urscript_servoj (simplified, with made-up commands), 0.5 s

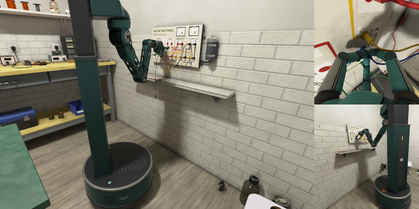R joints -44 30 131 -15 -75 -145, 473 373 1016, 48 64 -60, -78 -1 -63, 5, tips 0 -6 149, 12 7 152, -11 6 152. Torso joints 518. Base. Camera -40 -1054 1133, 30 88 -37, 95 -32 1
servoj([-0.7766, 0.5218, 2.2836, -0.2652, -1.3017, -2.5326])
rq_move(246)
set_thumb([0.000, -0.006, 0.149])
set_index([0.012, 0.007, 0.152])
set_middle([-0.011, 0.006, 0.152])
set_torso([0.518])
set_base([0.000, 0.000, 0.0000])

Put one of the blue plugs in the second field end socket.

servoj([-0.7822, 0.5157, 2.2600, -0.2852, -1.2585, -2.5225])
rq_move(255)
set_thumb([0.000, -0.006, 0.148])
set_index([0.001, 0.001, 0.146])
set_middle([-0.001, 0.000, 0.146])
